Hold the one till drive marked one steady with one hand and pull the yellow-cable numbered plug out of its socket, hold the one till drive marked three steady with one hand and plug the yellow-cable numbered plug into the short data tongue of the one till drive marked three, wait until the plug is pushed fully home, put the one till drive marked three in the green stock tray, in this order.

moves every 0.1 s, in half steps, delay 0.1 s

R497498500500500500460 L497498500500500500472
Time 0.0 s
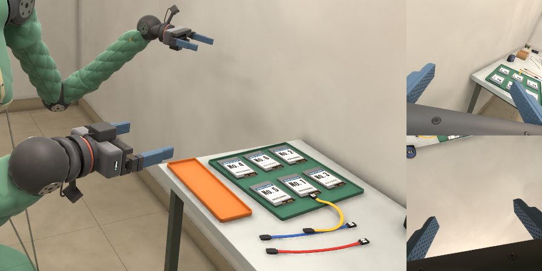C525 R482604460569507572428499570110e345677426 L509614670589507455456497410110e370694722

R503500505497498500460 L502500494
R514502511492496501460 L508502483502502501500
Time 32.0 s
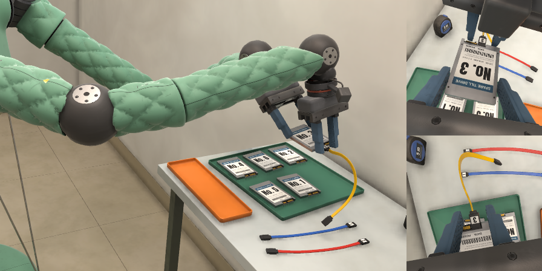C525 R580627512525596487418514444034e449598474 L568624529553561442420514442069e472657644

R497494498
R499486492
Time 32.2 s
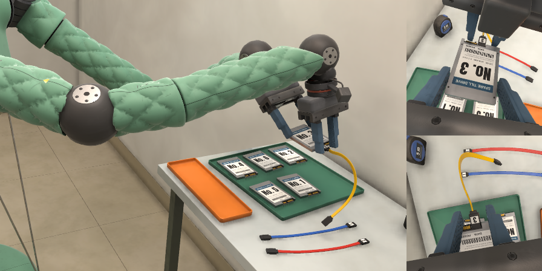C525 R580627512525596487418514444034e449598474 L568624529553561442420514442069e472657644

R500474484 L498496499
R490462474 L509498505
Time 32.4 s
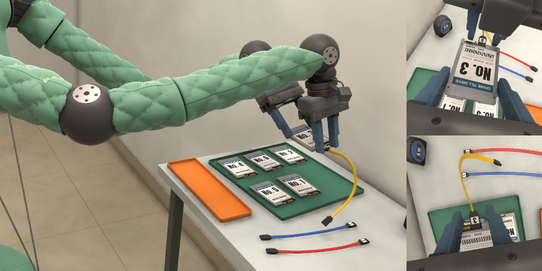C525 R580626511525596487418514444034e449598474 L568624529553561442420514442069e472657644

R478454467 L521502512499500502500
R458452462 L537508521498498503500
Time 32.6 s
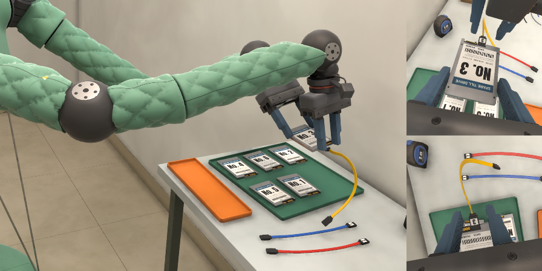C525 R580622509525596486418514444034e449596472 L569624530553561442420514442069e472657644

R446456462 L549516528496498505500
R443464466e480512461 L558522543495498506500
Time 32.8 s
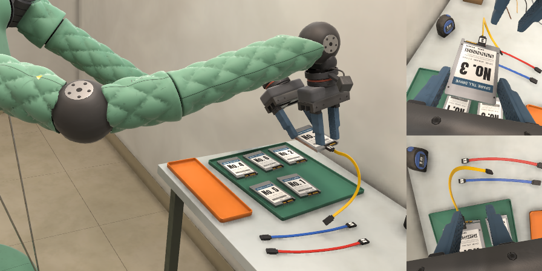C525 R576618505525596486418514444034e447595467 L573625532553561441420512441069e472656645

R450472476 L559528554495498506500e502496504
R461482485 L553536562495496506500e498504509
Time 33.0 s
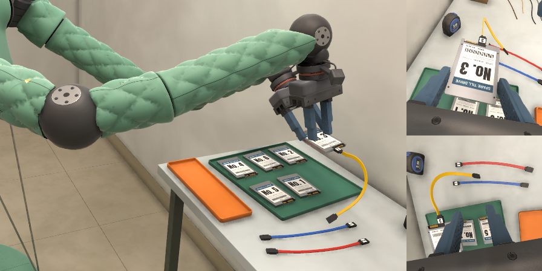C525 R570614501526596487418514444034e444595461 L579628536551562441420509441069e473655646

R473488489 L546546561495496506500e496508512
R485492496 L533554559495498506500e492512517
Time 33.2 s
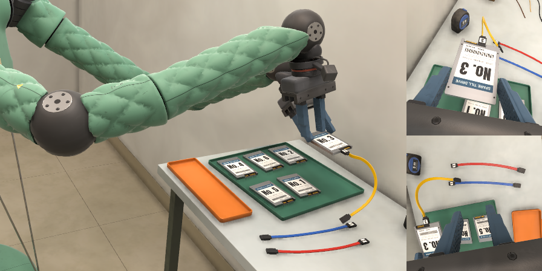C525 R566612499526596487418514444034e441597457 L585632542551562440421506440069e472656648

L522564556495498506500e488520516
L513572548496498505500e482528514
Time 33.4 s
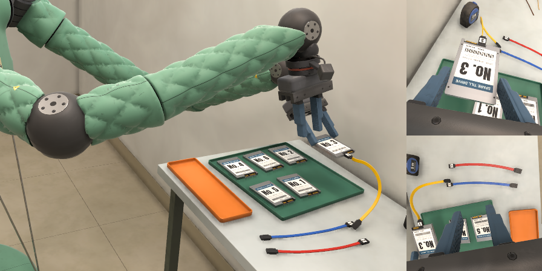C525 R565611498525596487418514444034e441597456 L589638548549562439421503439069e471657651

L508580539499498504500
L503572525
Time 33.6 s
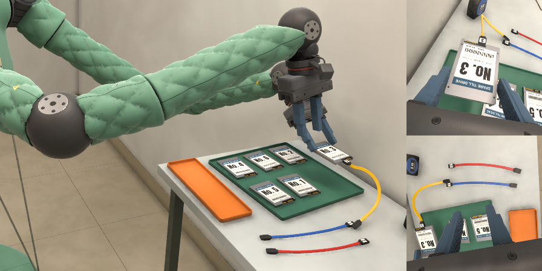C525 R564611498525596487418514444034e441597455 L591646554548563439421501438069e469661654

R497498498 L499566517
L499554512
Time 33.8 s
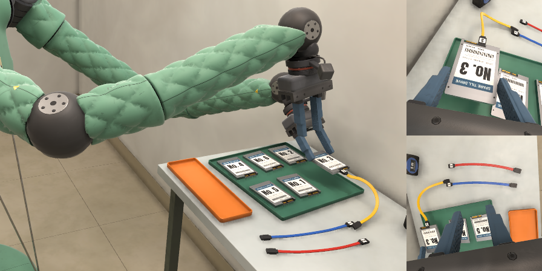C525 R565611498525596487418514444034e441597456 L592655557548563439421500438069e466664656

L498542506
L499526502
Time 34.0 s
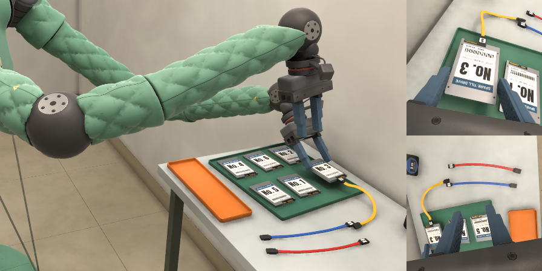C525 R564611498525596487418514444034e440597455 L592661558548563439422500438069e465666657

L497520500
L497510500
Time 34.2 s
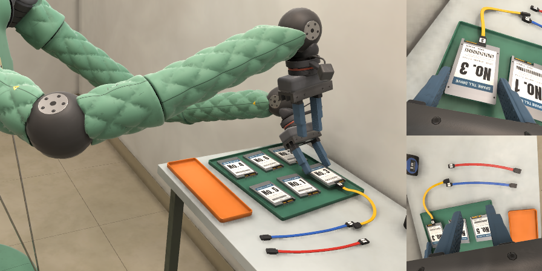C525 R565611498525596487418514444034e441597455 L592665558548563439422500438069e464667658

R497496500 L498504499
hold
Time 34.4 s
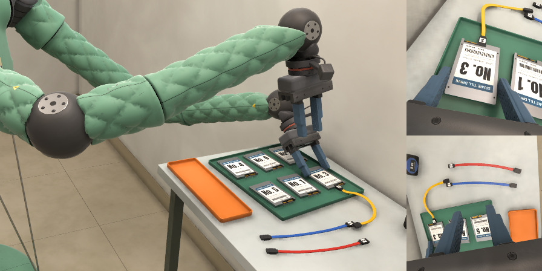C525 R565611498525596487418514444034e441597456 L592666559548563439422500438069e463668658

hold
hold
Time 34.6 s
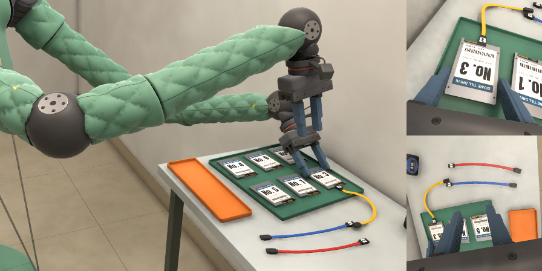C525 R564611498525596487418514444034e441597456 L592667559548563439422500438069e463668658

hold
L496496499500500500514
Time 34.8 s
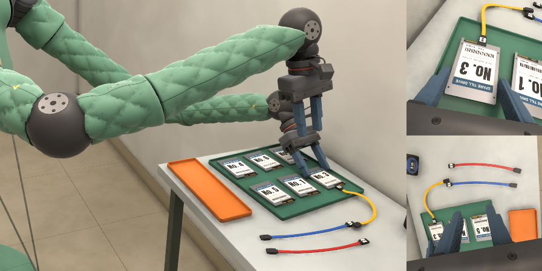C525 R565611498525596487418514444034e441597456 L592667559548563439422500438069e463668658

L496496499500500500508
hold
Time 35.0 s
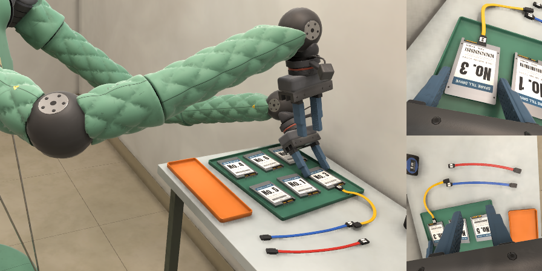C525 R565611498525596487418514444034e441597456 L592667559548563439422500438069e463668658

L498496499
L498494499
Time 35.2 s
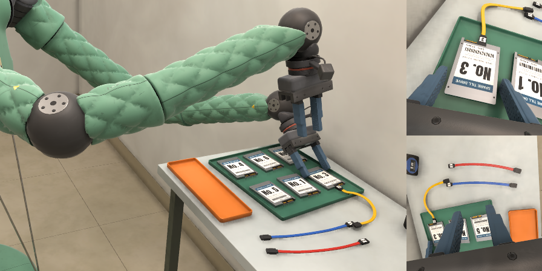C525 R565611498525596487418514444034e441597456 L592667559548563439422500438077e463668658

L497480500e508494481
L494462501
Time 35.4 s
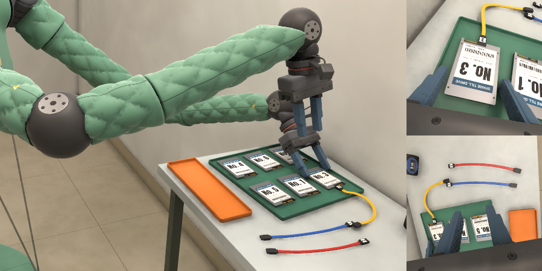C525 R565611498525596487418514444034e441597456 L592666558548563439422500438077e463668658

L489440501
R496496499 L482424506
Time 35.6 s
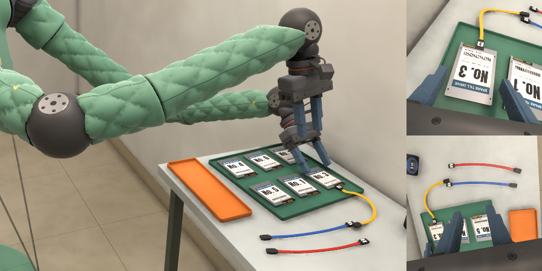C525 R565611498525596487418514444034e441597456 L591662558548563439422500438077e463667657

L466418511
L452420516e504492514
